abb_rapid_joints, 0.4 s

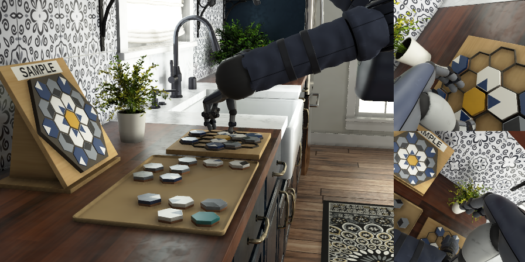R joints 127 14 -84 102 91 -96 87, 440 34 1329, 0 0 -100, 100 0 0, 96, tips 15 -12 123, 21 106 124, 4 106 125, -13 107 122, -28 104 102. L joints 69 10 -86 98 37 -75 64, 503 -103 974, 0 0 -100, -90 44 0, 55, tips 15 -11 125, 24 -81 125, 6 -82 125, -10 -41 63, -22 -40 57. Torso joints 778. Camera 148 1341 1283, 28 -94 -21, -96 -28 0
T_ROB_R: MoveAbsJ [127.0,14.3,-83.6,101.5,91.3,-96.2,87.3], vmax, fine, tool0;
T_ROB_R: g_MoveTo 96.0;
T_ROB_R: Set_thumb [14.9,-12.0,123.1];
T_ROB_R: Set_index [21.1,105.6,124.2];
T_ROB_R: Set_middle [3.9,106.3,125.3];
T_ROB_R: Set_ring [-12.5,106.7,121.6];
T_ROB_R: Set_little [-28.1,104.4,102.2];
T_ROB_L: MoveAbsJ [69.2,10.5,-86.5,98.0,36.7,-74.6,64.0], vmax, fine, tool0;
T_ROB_L: g_MoveTo 55.3;
T_ROB_L: Set_thumb [14.9,-11.4,124.6];
T_ROB_L: Set_index [23.8,-81.5,125.4];
T_ROB_L: Set_middle [6.4,-82.0,125.3];
T_ROB_L: Set_ring [-9.8,-41.3,63.0];
T_ROB_L: Set_little [-21.6,-39.6,56.5];
Set_torso [778.2];

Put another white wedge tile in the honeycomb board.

T_ROB_R: MoveAbsJ [127.0,14.3,-83.5,101.5,91.4,-96.3,87.2], vmax, fine, tool0;
T_ROB_L: MoveAbsJ [69.2,22.8,-85.7,111.0,35.3,-81.6,73.0], vmax, fine, tool0;
T_ROB_L: g_MoveTo 55.4;
T_ROB_L: Set_thumb [15.0,-11.5,124.6];
T_ROB_L: Set_index [23.8,-81.7,125.4];
T_ROB_L: Set_middle [6.3,-82.1,125.3];
T_ROB_L: Set_ring [-9.8,-40.0,65.4];
T_ROB_L: Set_little [-21.4,-39.5,58.9];
